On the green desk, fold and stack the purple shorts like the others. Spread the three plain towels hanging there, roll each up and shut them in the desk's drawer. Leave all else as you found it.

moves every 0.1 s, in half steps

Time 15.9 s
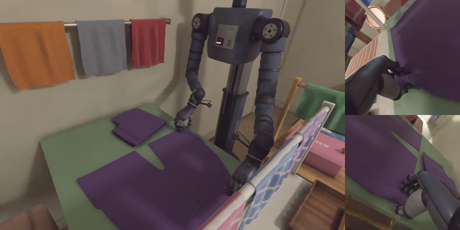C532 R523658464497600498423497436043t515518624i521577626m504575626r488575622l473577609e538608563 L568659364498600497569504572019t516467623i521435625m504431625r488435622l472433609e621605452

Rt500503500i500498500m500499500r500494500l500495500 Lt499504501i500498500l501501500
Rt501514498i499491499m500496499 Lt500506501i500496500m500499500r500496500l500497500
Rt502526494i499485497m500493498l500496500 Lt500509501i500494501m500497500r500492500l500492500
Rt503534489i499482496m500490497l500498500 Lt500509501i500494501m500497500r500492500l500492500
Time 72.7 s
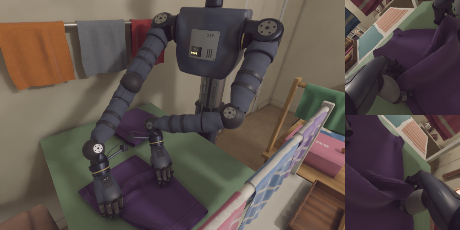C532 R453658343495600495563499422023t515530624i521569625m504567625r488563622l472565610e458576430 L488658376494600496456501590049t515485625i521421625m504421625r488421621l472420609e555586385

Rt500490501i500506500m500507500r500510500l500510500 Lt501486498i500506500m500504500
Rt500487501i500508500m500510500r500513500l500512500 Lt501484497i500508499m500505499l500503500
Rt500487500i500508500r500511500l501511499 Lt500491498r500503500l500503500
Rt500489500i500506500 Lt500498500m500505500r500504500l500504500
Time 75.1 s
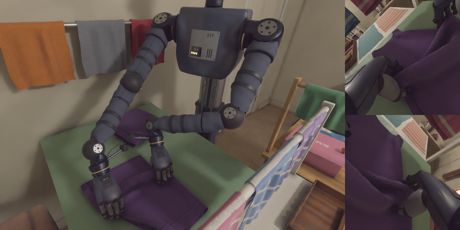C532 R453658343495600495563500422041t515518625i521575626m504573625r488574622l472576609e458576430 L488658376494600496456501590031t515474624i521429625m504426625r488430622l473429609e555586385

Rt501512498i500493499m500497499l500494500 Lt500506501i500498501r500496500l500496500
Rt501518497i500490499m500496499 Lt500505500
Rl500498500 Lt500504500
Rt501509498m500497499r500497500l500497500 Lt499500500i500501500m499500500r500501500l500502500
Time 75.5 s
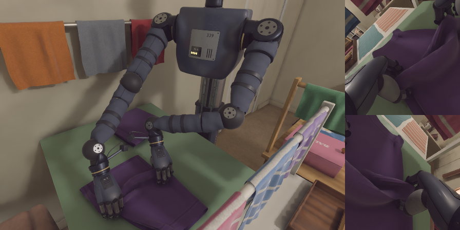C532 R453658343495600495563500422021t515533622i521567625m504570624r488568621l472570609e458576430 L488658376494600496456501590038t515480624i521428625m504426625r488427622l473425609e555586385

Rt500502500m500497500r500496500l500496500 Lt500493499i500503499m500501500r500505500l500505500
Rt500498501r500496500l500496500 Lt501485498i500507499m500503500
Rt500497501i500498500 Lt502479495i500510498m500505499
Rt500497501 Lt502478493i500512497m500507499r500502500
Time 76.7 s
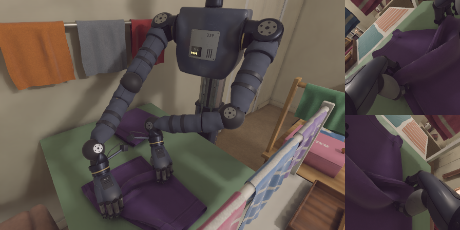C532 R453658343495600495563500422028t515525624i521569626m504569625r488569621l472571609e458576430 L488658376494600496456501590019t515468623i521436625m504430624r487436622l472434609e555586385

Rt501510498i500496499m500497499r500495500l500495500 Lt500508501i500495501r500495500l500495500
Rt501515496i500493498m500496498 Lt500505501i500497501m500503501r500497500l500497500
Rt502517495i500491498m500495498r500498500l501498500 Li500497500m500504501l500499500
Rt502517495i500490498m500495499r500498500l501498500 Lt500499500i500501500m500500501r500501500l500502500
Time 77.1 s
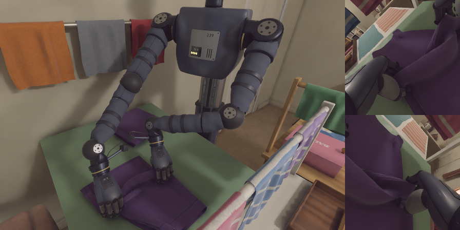C532 R453658343495600495563500422012t516538621i521565624m504565624r488564622l472566609e458576430 L488658376494600496456501590026t515474625i521434625m504431625r487433621l472430609e555586385

Rt502516494i499490497m500495499 Lt501490498i500505499m500501500r500505500l500505500
Rt501513495r500498500l500498500 Lt501483495i500509498m500503499
Rt500508498i499493498m500497500r500497500l500498500 Lt501481495i500509498m500504499
Rt500506499i500494499m500498500r500498500l500498500 Lt501483494i499509497m500505498r500502500l500502500
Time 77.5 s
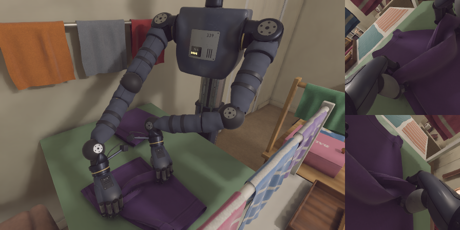C532 R453658343495600495563499422009t516539622i520564624m504563624r488561622l473564609e458576430 L488658376494600496456501590010t516461622i521439624m504432624r488437621l472435609e555586385

Rr500498500l500498500 Lt501485494i499509497m500505499
Rt501508497i500492498m500497499r500498500l500498500 Lt502484493i499511496m500506499r500502500l500502500
Ri500492498m500496499l500498500
Rt501511496i500491498 Lt502480491i500514495m500505499r500503500l500502500
Rt502519492i499486496m500494498 Lt502479490i500515495m500505499
Rt502524489i499484495m500492498 Lt503477488i499517494m500506498r500503500l500502500
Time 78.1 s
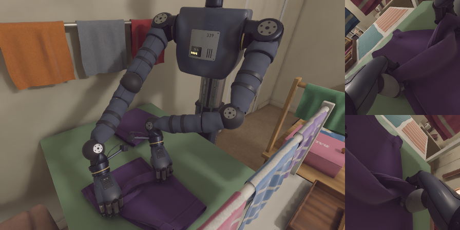C532 R453658343495600495563499422007t516540622i521563625m504562624r488559622l473561609e458576430 L488658376494600496456501590004t516458621i521439625m504437624r487439622l472438609e555586385

Rt503527486i499482493m500491497r500499500 Lt503476488i499518494m500507498
Rt503527486i499481493m501491497r500498500l500499500 Lt503475487i499519493r500503500
Rt503527485m501490496l500498500 Lt503474486m500507498l501501500
Ri500480492 Lt503473485i499520492m500508497r500504499l501502500
Rt503527485r500499500
hold
R498504502 L502504502
Rt503528485r500499500
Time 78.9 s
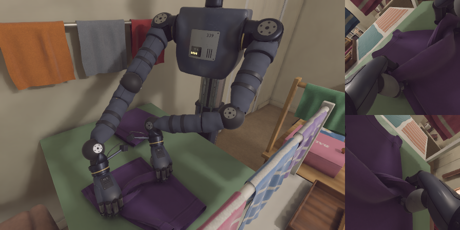C532 R453658343495600495563499422006t517541622i521563625m504561625r488557622l472559609e458576430 L488658376494600496456501590004t516458622i519440625m504439624r487441622l473441609e555586385

Li500521492
Ri498479492
Rm500489496l500499500 Lt504472485
Lm501508497l500501500
hold
R498504502r500499500
Lr500503500
hold
R498498502 L502500502
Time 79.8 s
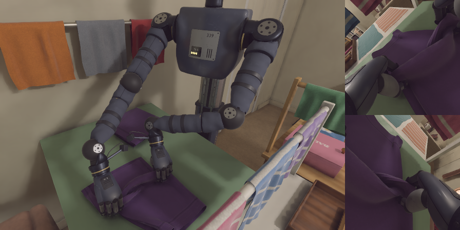C532 R453658343495600495563499422006t516541622i520563625m503561625r487556622l472558609e458576430 L488658376494600496456501590003t516458622i519440625m504439624r487442623l473442609e555586385

R498480500 L502482502
R498460500 L502462500502498500500
R500450500 L500450500500496500500i501522491
R502448500e466494523 L500448500
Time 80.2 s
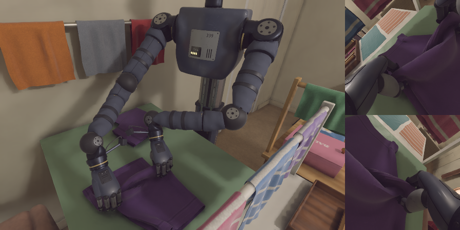C532 R453649343495600495563500422005t516541622i520564625m503560625r488556622l472558609e452578435 L488649376494600497455500589003t516458622i519440625m504440624r487443622l473442609e556585382

R504448501 L500448500500498500500l500501500
R502448500i500478492 L500450498t504471484e498482481
R500448500 L500448498
R498448500500502500500 L500448500
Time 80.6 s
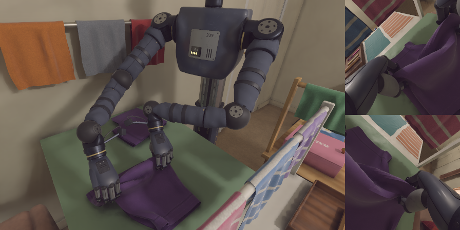C532 R453638343494600495563500422005t517541622i522563625m503560625r488556622l472558609e446576439 L488638375494600497454500589003t516458622i520440625m504440624r487443622l473443609e556582378

R500448502t503529485 L502448500
R500448502500502500500l500499500 L502446498500502500500m500508497r501502499e499478479
R498448502r500499500 L502448498e490452463
R500448502500502498500i498478492m502489496 L502450498500502500500e486436456
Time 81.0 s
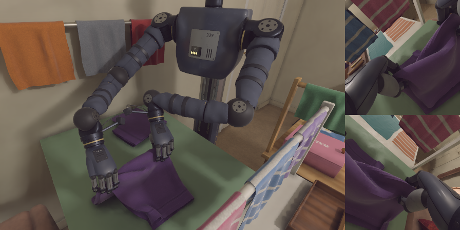C532 R453626343494600495561500421005t517541622i522563626m503560625r488555622l472557609e441574441 L489626375493600496455500589003t516458622i520440625m504440624r488444622l473443609e555575373

R497450503500504498500 L503452497e487436460
R497454505500504500500t503530484i498477491 L503454497500504498500e489444469
R495456505496510499500r500499500l500499500 L501456496497510497500e492450473
R492458506495516497500 L501458496495516497500e493454478
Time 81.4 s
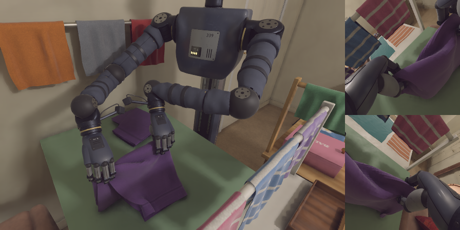C532 R452616344495600494556498417005t517541622i523563626m505560626r488554622l472556609e437571444 L489616374494600495461503592003t516458622i520440625m504440624r488444622l473443609e553563365

R490460510493518494500m500488495 L499458494493518494500e496458481
R487460511493518494500 L498460489493518494500e498460483
R483462512493518496500 L497462487493518494500e496452483
R480462514491518496500 L497462485493520496500e496442481
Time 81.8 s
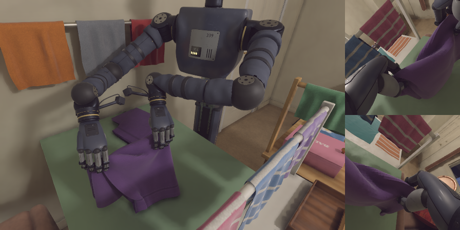C532 R448607347497599488543491410005t516541622i523563626m504560626r488554622l472556609e433572450 L489608371497599490475509596003t516457622i520439625m504441624r488444622l473443609e552553361

R478464515491518494500i497477491 L496464483493520496500i500523491e498436481
R478468517493520494500 L496466481493518496500e499442485
R475468519493520496500 L497468479493518496500e503452488
R478472517493516496500 L496472481493516494500
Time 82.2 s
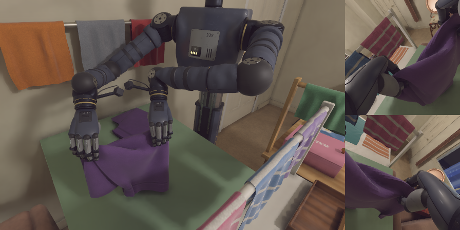C532 R443600350498598482529484406005t515541622i520563626m504561626r488554622l472556609e429572458 L488601367498599484489516598002t516457622i516439626m504441624r488445622l473443609e552540358

R486484509497510497500 L499482487497510497500r500501500
Ll500501500
hold
hold
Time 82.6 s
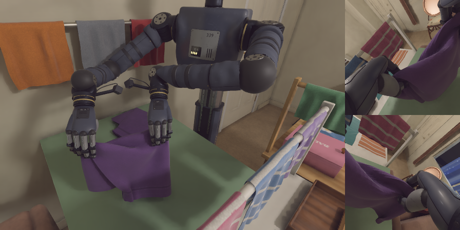C532 R442599351499598482527483405005t514541622i520563626m504561626r488554622l472556609e428572460 L488599365498599483492516598002t516457622i516439626m504441624r488445622l473444609e553538357

hold
hold
L501498504
hold
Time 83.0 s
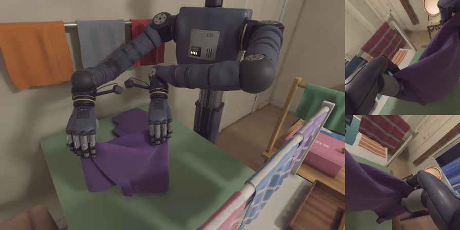C532 R442599351499598482527483405005t514541622i520563626m504561626r488554622l472556609e428572459 L487599366498599483492516598002t516457622i516439626m504441624r488445622l473444609e553538357

hold
Lt504471484
hold
hold
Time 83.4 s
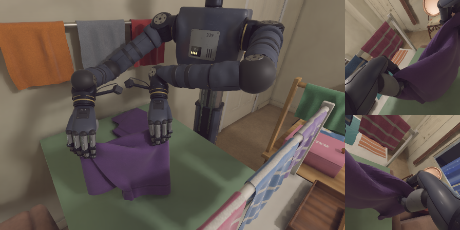C532 R442599351499598482527483405005t514541622i520563626m504561626r488554622l472556609e428572459 L488599366498599483492516598002t516457622i516439626m504441624r488445622l473444609e553538357

hold
R502498498 L504500499 B500500499
R505498497500498500500 L504500499500498500500 B500500497
R505498497 L504498499 B500500494
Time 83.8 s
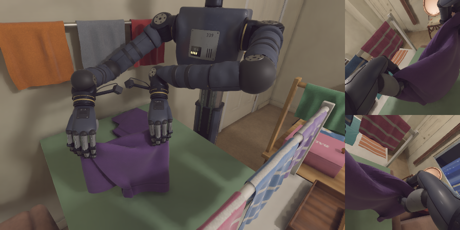C532 R442599351499598482527483405005t514541622i520563626m504561626r488554622l472556609e428572459 L487599366498599483492516598002t516457622i516439626m504441624r488445622l473444609e553538357

R505500495 L507498497 B500500491
R508500494500498500500 L509498496498498500500 B500500489
R512498491 L512498494498496500500 B500500487
R518498486500496500500 L516498491500494500500 B500500485
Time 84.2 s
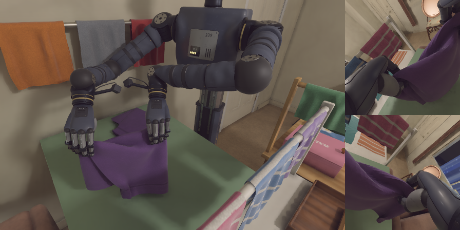C532 R440599353499598482525483405005t514541622i520563626m504561626r488554622l472556609e429572461 L486599367498598483494517598002t516457622i516439626m504441624r488445622l473444609e550538356

R522500483500494500500 L521500490 B500500483
R525498479500494500500 L523500489500494500500 B500500482
R528498476500494500500 L524498487500492500500 B500500481
R529498474500494500500 L526498485500492500500 B500500480
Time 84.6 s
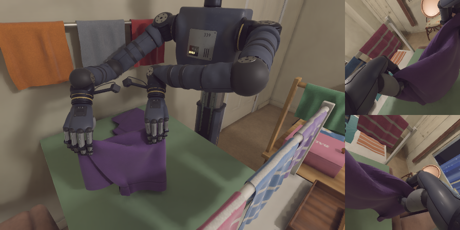C532 R438599354498598482524483404005t514541622i520563626m504561626r488554622l472556609e430571462 L484599368498598483494517598002t516457622i516439626m504441624r488445622l473444609e547539354

R533498473498494500500 L528500484500492498500e521494488 B500500479
R533498473498492500500 L530500484500492498500e521492488 B500500478
R535498471500492502500 L530498484500492500500 B500500477
R536498469500492500500 L533498483500492500500 B500500477
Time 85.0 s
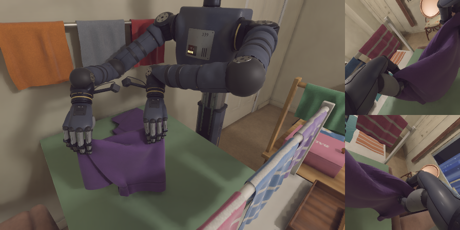C532 R438599355498598482524483404005t514541622i520563626m504561626r488554622l472556609e433571464 L484599368498599483495517598002t516457622i516439626m504441624r488445622l473444609e544538352

R538500468500492500500 L535498481500492500500 B500500477
R539498466500492500500 L535498481500490500500 B500500477
R539498466500490500500 L533500481500490500500 B500500477
R538498468500490500500 L533500481500492500500 B500500478
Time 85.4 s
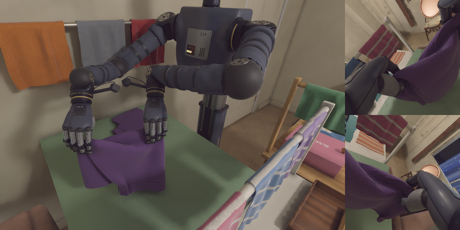C532 R437599355498598482524483404005t514541622i520563626m504561626r488554622l472556609e436570464 L484599368497599483496517598002t516457622i516439626m504441624r488445622l473444609e542539349

R536498467500492500500 L533498483500492500500 B500500480
R536498469498492500500 L533498483500490498500e524492487 B500500481
R535500471498492500500 L533500483500490498500 B500500482
R533500473500494500500 L528498484500492500500 B500500483
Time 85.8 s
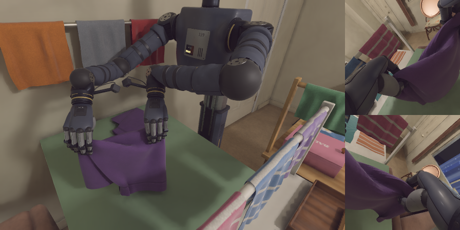C532 R438599354498598482524483404005t514541622i520563626m504561626r488554622l472556609e439569463 L484599368498599483495517598002t516457622i516439626m504441624r488445622l473444609e540538347

R529498474500494500500 L526498485500494500500 B500500485
R526498475500494500500 L525498487500494500500 B500500487
R525498479500494500500e509488479 L524500487500494500500e516492491 B500500489
R523498481500494500500 L521500488500494500500e514490493 B500500491
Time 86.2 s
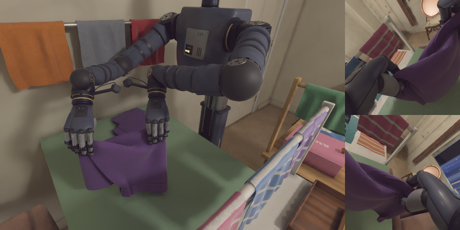C532 R439599353499598482525483405005t514541622i520563626m504561626r488554622l472556609e441567462 L485599367498599483494517598002t516457622i516439626m504441624r488445622l473444609e539538345

R518498484 L516498491500494500500 B500500493
R515498487500496502500 L513498495 B500500496
R512498491 L512498494500498500500
R510498492500498500500 L510500494
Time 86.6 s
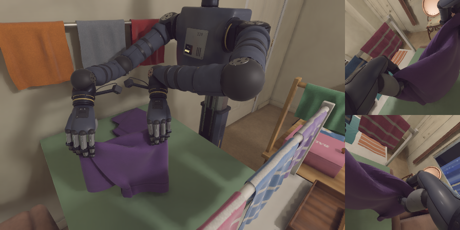C532 R441599351498598482527483405005t514541622i519563626m504561626r488554622l472556609e443566460 L487599366498599483493517598002t516457622i516439626m504441624r488445622l473444609e540537344

R507498495 L507500497500498500500
R505498497 L504498499
L502498500
hold
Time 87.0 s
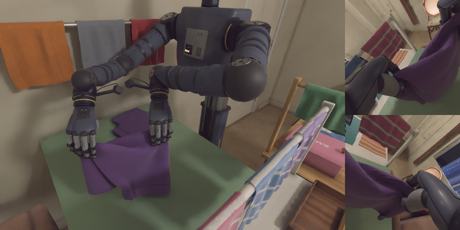C532 R442599351498598482527483405005t514541622i519563626m504561626r488554622l472556609e444566459 L488599366498599483492517598002t516457622i516439626m504441624r488445622l473444609e541537344

hold
hold
B497500500
B487500500
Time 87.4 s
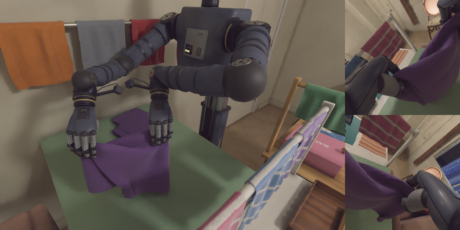C532 R442600351499598482527483405005t514541622i519563626m504561626r488554622l472556609e444566460 L488600366498599483492517598002t516457622i516439626m504441624r488445622l473444609e541537344

B473500500
B460500500
B451500500
R514490511 B447500500
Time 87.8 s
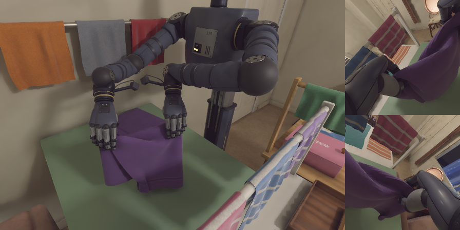C532 R457600363499598482527483405005t514541622i519563626m504561626r488554622l472556609e456566470 L503599378498599483492517598002t516457622i516439626m504441624r488445622l473444609e554537354

B450500500
B460500500
B474500500
B489500499
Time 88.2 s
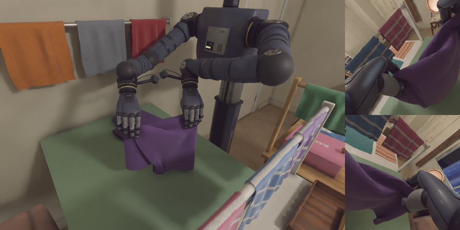C532 R470598374498598482527483405005t514541622i519563626m504561626r488554622l472556609e470566482 L516599389498598483492517598002t516457622i516439626m504441624r488445622l473444609e567537366

hold
hold
hold
hold
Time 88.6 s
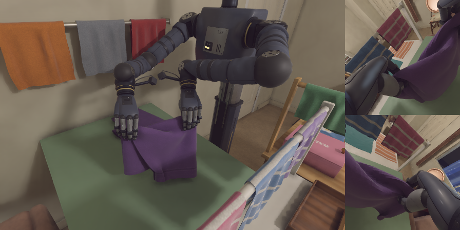C532 R469599373498598482527483405005t514541622i519563626m504561626r488554622l472556609e470566482 L514599388498599483492517598002t516457622i516439626m504441624r488445622l473444609e567537366

hold
hold
hold
hold
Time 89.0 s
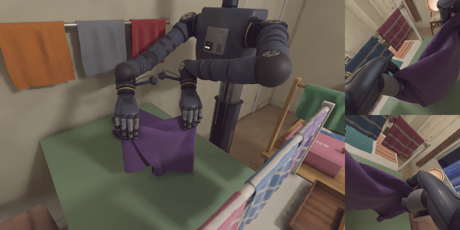C532 R469599373498598482527483405005t514541622i519563626m504561626r488554622l472556609e470566482 L514599388498599483492517598002t516457622i516439626m504441624r488445622l473444609e568537366

hold
hold
hold
hold
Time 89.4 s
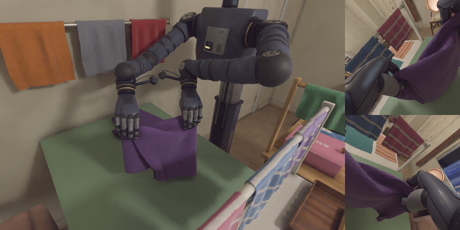C532 R469599373498598482527483405005t514541622i519563626m504561626r488554622l472556609e470566482 L515599388498599483492517598002t516457622i516439626m504441624r488445622l473444609e568537366

hold
hold
hold
hold
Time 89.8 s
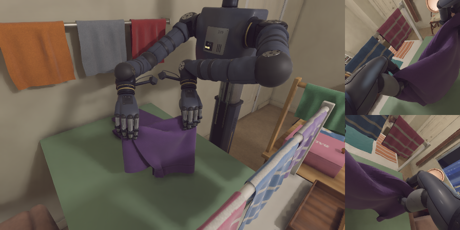C532 R469599373498598482527483405005t514541622i519563626m504561626r488554622l472556609e470566482 L514599388498599483492517598002t516457622i516439626m504441624r488445622l473444609e568537366

hold
hold
hold
hold
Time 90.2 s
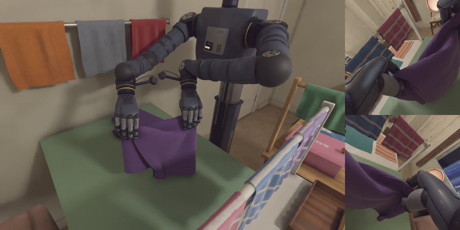C532 R469599373498598482527483405005t514541622i519563626m504561626r488554622l472556609e470566482 L514599388498599483492517598002t516457622i516439626m504441624r488445622l473444609e568537366

hold
hold
hold
hold
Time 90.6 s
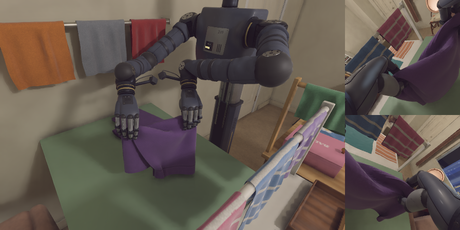C532 R469599373498598482527483405005t514541622i519563626m504561626r488554622l472556609e470566482 L514599388498599483492517598002t516457622i516439626m504441624r488445622l473444609e568537366

hold
hold
hold
hold
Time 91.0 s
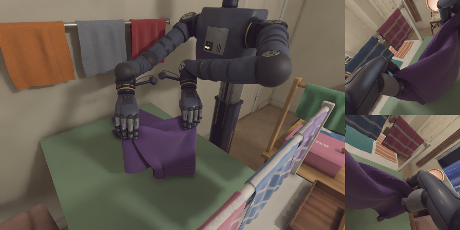C532 R469599373498598482527483405005t514541622i519563626m504561626r488554622l472556609e470566482 L514599388498599483492517598002t516457622i516439626m504441624r488445622l473444609e568537366

hold
hold
hold
hold
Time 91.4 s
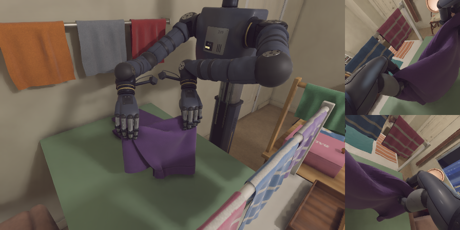C532 R469599373498598482527483405005t514541622i519563626m504561626r488554622l472556609e470566482 L514599388498599483492517598002t516457622i516439626m504441624r488445622l473444609e568537366

hold
hold
hold
hold
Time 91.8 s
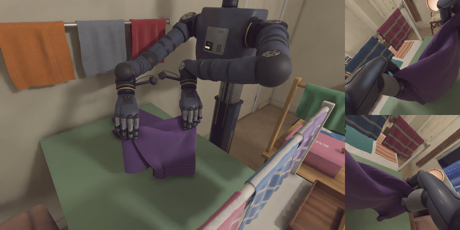C532 R469599373498598482527483405005t514541622i519563626m504561626r488554622l472556609e470566482 L514599388498599483492517598002t516457622i516439626m504441624r488445622l473444609e568537366

hold
hold
hold
hold
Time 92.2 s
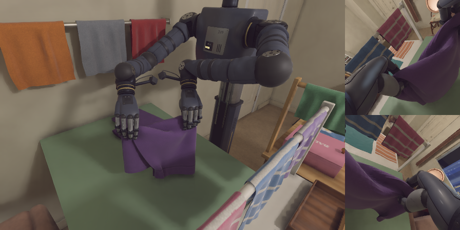C532 R469599373498598482527483405005t514541622i519563626m504561626r488554622l472556609e470566482 L514599388498599483492517598002t516457622i516439626m504441624r488445622l473444609e568537366

hold
hold
hold
hold
Re513514495
